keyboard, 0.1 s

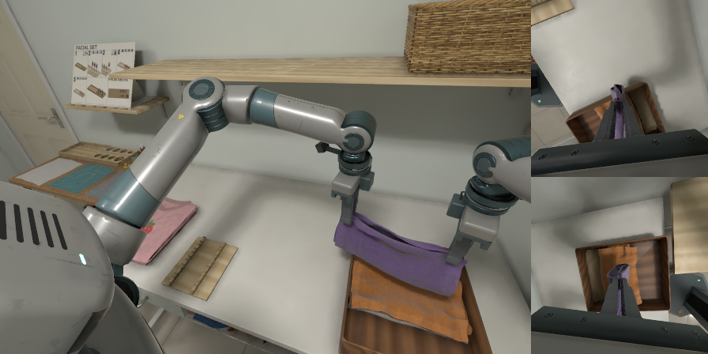R 384 471 366, 8 99 11, -60 14 -79, 8. L 194 471 508, 8 99 11, 60 -14 79, 16. Base. Camera 1533, -4 54 84, 100 7 0

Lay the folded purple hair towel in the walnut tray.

R> d14 w11 q2 x3 L> d9 w4 q2 x6
